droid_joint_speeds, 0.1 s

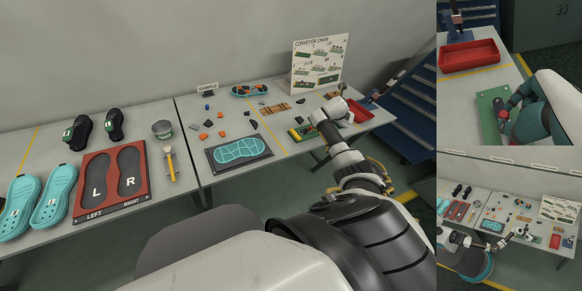R joints 12 55 64 6 -70 129, 382 -787 68, 46 -34 -82, -59 -81 0, 5, tips 15 32 125, 16 59 125, 7 44 66, -10 42 59, -22 41 54. Torso joints 332. Base. Camera 82 -32 601, 53 -21 -82, -35 -94 1

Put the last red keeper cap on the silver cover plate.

[0.08, -0.07, -0.09, -0.11, 0.01, -0.07, 1.00, 0.000, 0.000, 0.000, 0.000, 0.000, 0.000, 0.000, 0.000, 0.000, 0.000, 0.000, 0.000, 0.000, 0.000, 0.000, 0.000, 0.000, 0.000, 0.00]
